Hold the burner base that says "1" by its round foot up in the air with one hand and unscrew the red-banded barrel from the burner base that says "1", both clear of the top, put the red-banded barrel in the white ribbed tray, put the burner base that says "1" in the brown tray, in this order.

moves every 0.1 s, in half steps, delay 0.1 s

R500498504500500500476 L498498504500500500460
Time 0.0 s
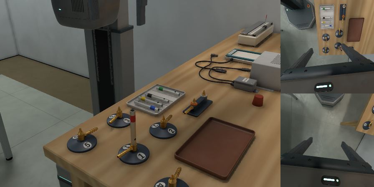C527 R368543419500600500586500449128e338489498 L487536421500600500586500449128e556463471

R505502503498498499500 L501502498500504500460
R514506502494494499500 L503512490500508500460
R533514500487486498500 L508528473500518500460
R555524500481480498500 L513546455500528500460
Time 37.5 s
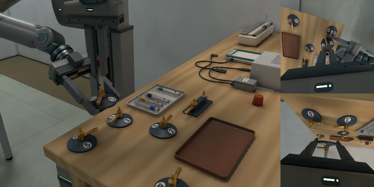C527 R479588406566550444565499576079e362539487 L475566409500600500403500524013e548484450

hold
L501496503500472500500
L499496502500432500500
L499496502500392500500
L498496504500372500500
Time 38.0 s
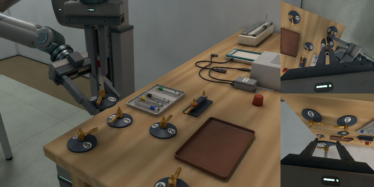C527 R479588406566550444565499576079e362539487 L475566408500600500400500509012e548484450

L498496504498364499500
L498496504498362499500e491482500
L498496504500362500500
L499496502499362502500
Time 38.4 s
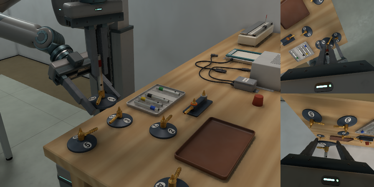C527 R478588406566550444565499576079e362539487 L475566409501600500423500436012e547480451

L499496502497360501500
L497496501497360501500
L497496501497360501500
L497496501497362501500
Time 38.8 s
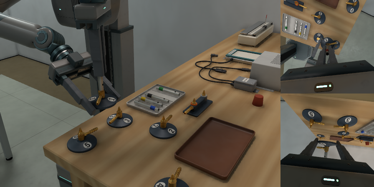C527 R478588406566550444565500576079e362539487 L476566409501600501496501400012e545476451

L497496501496362500500e487476505
L498494499496362500500
L498494499496360500500
L498494499496360500500
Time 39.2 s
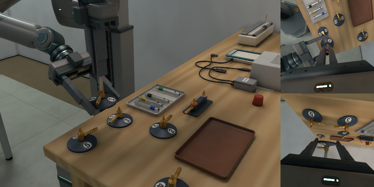C527 R478588406566550444565500576079e362539487 L475566409501600501571500430012e542471452

L498494499496360500500
L498496499496362500500
L500496500496362500500
L500494500496360498500
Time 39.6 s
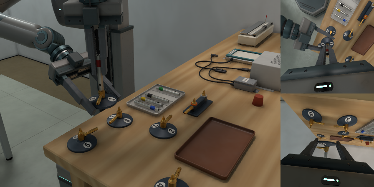C527 R478588406566550444565499576079e362539487 L475566409500600501600500495012e539465454

L500494500496360498500
L500494500496360498500
L500496500496362498500
L500496500496362498500
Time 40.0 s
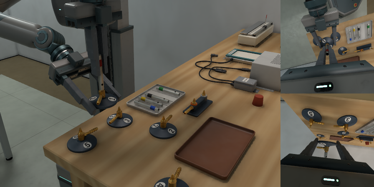C527 R479588406566550444565499576079e362539487 L475566409500600501562499578012e532456456

L500494500496364498500e430446511
L500494500496366498500
L500494500496396498500
L500494500498440499500
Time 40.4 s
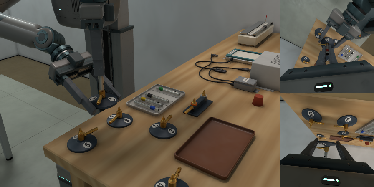C527 R479588406566550444565500576079e362539487 L475566409500600501485499599012e522447459

hold
hold
L502498501498500499500
hold
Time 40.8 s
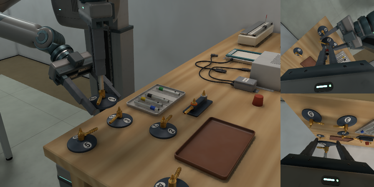C527 R479588406566550444565499576079e362539487 L475566408500600500460500592012e518444460

L498498504498500499514
hold
hold
L500498504500530500500e536528486
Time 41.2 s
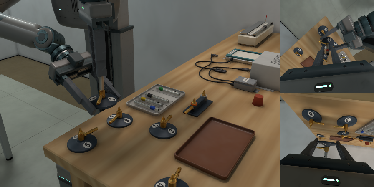C527 R478588406566550444565500576079e362539487 L475566408500600500460500592026e518444460

L500498504500574500500e580566476
L500498504500614500500
L502498501500632500500
L499498502500636500500
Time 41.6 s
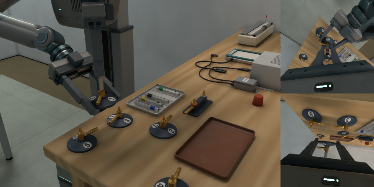C527 R478588407566550444565500576079e362539487 L475566409500600500494500600026e528452457

L496496503501638498500
L497498505501638498500
L500498504500638500500
L500498504500638500500
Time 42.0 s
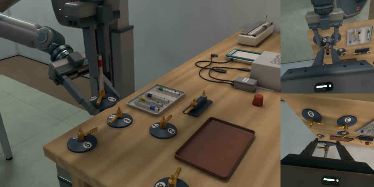C527 R478588406566550444565500576079e362539487 L475566409501600500569500572026e537461455

L501498503500638500500
L498498504501640498500
L498498504501640498500
L498498504500638500500
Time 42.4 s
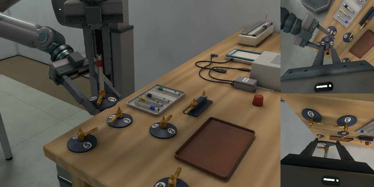C527 R479588406566550444565500576079e362539487 L475566409500600500600500497026e542469453

L501498503500638500500
L501498503500638500500
L500498504501638498500
L498498504500610504500
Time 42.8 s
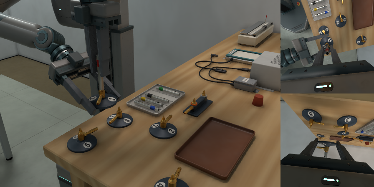C527 R478588406566550444565500576079e362539487 L475566409500600500565500424026e545475452

L497498505500564513500
L502500505498526523500
L502498505494506535500
L503498504492500540500
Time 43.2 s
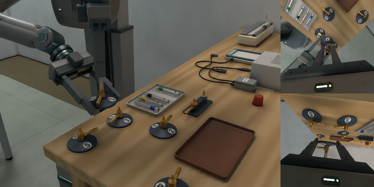C527 R478588406566550444565499576079e362539487 L475566409494600501522502402026e550480453

L503498504490498544500
L501498503489498546500
L498500504489498546500
L498500504489498546500
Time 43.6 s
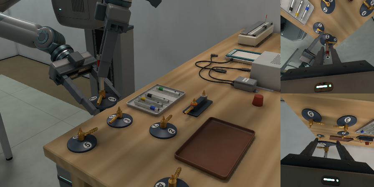C527 R479588407566550444565500576079e362539487 L476566409472596496521502402026e566499462

L498500504490500544500
L500500504490500544500
L500498504490500544500
L498498504490498544500
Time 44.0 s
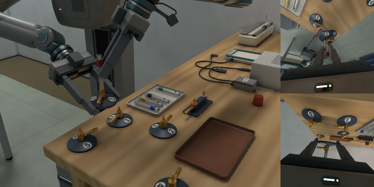C527 R478588406566550444565500576079e362539487 L476567409447584491521502402026e576526472

L498496504489498546500
L496498503490498540500
L496498503492500531500
L496496503495500520500
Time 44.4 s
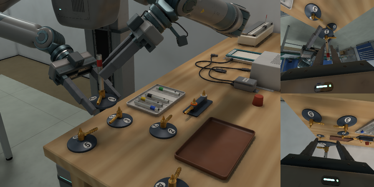C527 R479588406566550444565500576079e362539487 L476567409425564485521502402026e577550482

hold
L499496502
hold
hold
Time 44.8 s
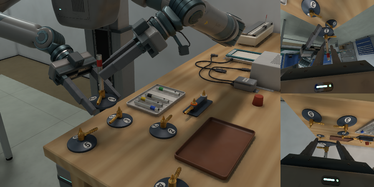C527 R478588406566550444565500576079e362539487 L476567409420557484521502402026e576557485

L498498504500500500474
hold
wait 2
L500494504
L501488503
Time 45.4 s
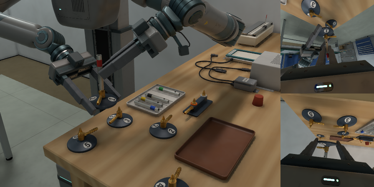C527 R478588406566550444565500576079e362539487 L476567409420557484521502402012e576557485

L501478503
L502464505502498501500
L505458509505494498500
L511464519512488497500
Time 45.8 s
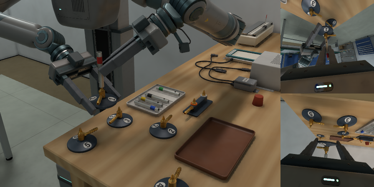C527 R478588406566550444565500576079e362539487 L476564409420557484521503402012e576556485

L518478527522480495500
L526494534529474494500
L531502537532470493500
L532506540533470491500
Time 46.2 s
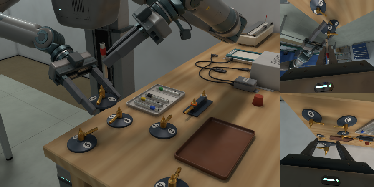C527 R478588406566550444565500576079e362539487 L479560412423561482532513406012e577554486

L531506541535470492500
L531508541535470492500
L531508541535470492500
L533508542535468492500
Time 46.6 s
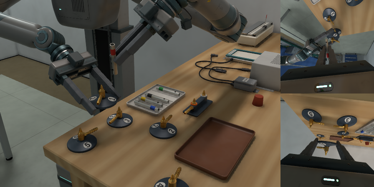C527 R478588406566550444565500576079e362539487 L485561419429568482549529418012e579555490

L533508542535468492500
L533508542535468492500
L530508543536470490500
L530506543536470490500
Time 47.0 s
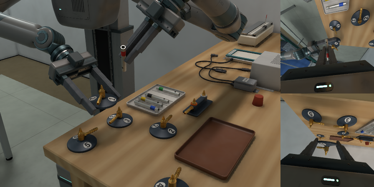C527 R478588406566550444565500576079e362539487 L490563425435574483563540434012e580555494

L530506543535470492500
L532510544535470492500
L532516544535468492500e509488518
L532522544535468492500
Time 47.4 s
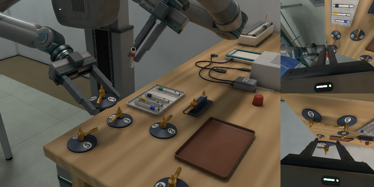C527 R478588406566550444565500576079e362539487 L496565433443581488577549460012e581554496

L530528543535468492500
L530532543535470492500
L530534543535470492500
L530534543535470492500
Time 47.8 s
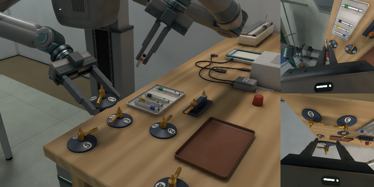C527 R478588407566550444565500576079e362539487 L502570440448585495585551486012e583554501

L530534543535468492500
L529534545535468492500
L529534545535468492500
L529532545536470490500
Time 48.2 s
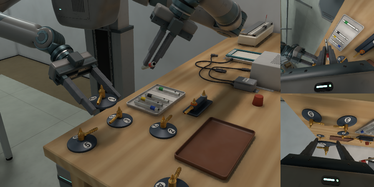C527 R478588406566550444565500576079e362539487 L507575446452587503587548510012e584555506

L528532544536470490500
L529534545535470492500
L528534544533468491500
L529532545533468491500
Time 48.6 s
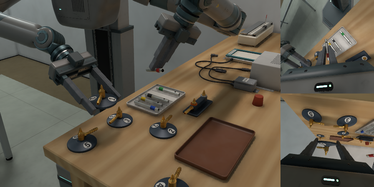C527 R478588406566550444565500576079e362539487 L512582454455588514585537538012e585555511

L528532544533468491500
L524536538535470492500
L518540531535470492500
L512546521535470492500
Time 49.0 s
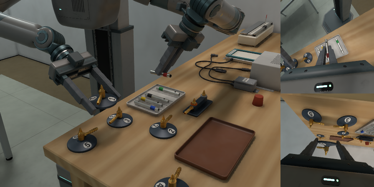C527 R479588407566550444565500576079e362539487 L517589461456586523576523560012e586555517

L504552515533470491500
L500556509528474493500
L499554506520478494500e503490495
L500542504512486497500e501496498
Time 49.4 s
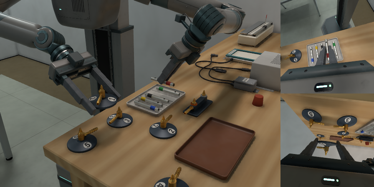C527 R478588406566550444565500576079e362539487 L519598464455583533565506576012e586554517

L500530504
L498514504501498498500
L499506502
hold
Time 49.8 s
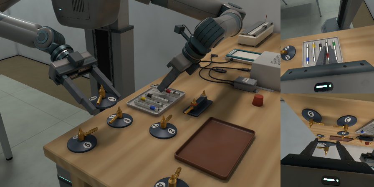C527 R479588407566550444565500576079e362539487 L519604464454581535560500580012e586554517

hold
hold
L499500502
L499504502
L499510502
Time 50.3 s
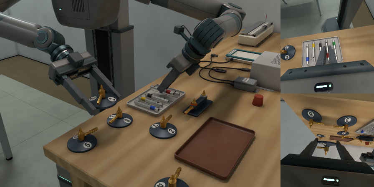C527 R478588406566550444565500576079e362539487 L519605464454582535560500580012e586554517

L499516502
L499516502
L501512503
hold
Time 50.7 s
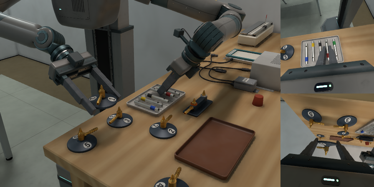C527 R478588406566550444565500576079e362539487 L519607464454582535560500580012e586554517

hold
hold
L498498504500500500510
L499498502500500500509
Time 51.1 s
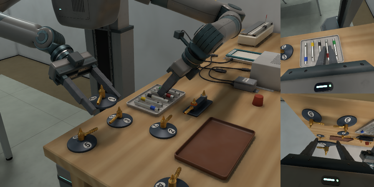C527 R478588406566550444565500576079e362539487 L519608464454582535560500580012e586554517

hold
hold
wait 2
L498486504
L498474504
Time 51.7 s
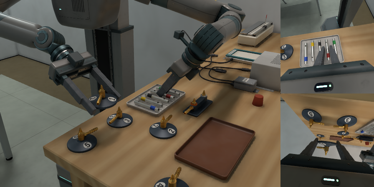C527 R478588406566550444565500576079e362539487 L519608464454582535560500580021e586554517

L495452497498502499500
L489434490495508497500
L478420476490518497500
L470414466485526495500
